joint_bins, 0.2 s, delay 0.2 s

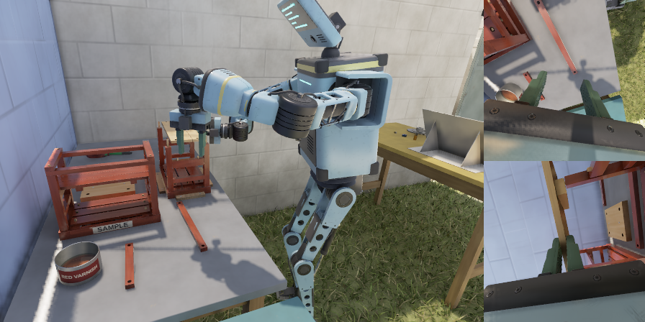R joints 76 20 -98 101 -25 -87 11, 566 -52 1060, 100 -4 1, 1 0 -100, 10. L joints 96 46 -75 78 85 -102 -77, 531 343 1105, 0 1 -100, -95 31 0, 56. Torso joints 514. Base. Camera 438 1159 1402, -7 -93 -37, -100 6 4

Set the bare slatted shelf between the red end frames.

128 128 128 128 128 128 128 1 128 128 128 128 128 128 128 130 128 128 128 128
